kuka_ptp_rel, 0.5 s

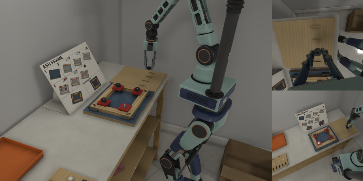R joints 8 22 0 120 -1 37 -125, 441 -60 103, 1 -1 -100, -89 -46 -1, 31. Torso joints 402. Base. Camera -371 1191 772, 51 -70 -50, -80 -61 4

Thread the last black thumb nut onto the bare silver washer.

PTP_REL {A1 -8.17, A2 -3.85, A3 11.79, A4 7.28, A5 -5.99, A6 -2.47, A7 -10.74}
GRIP(20.9)
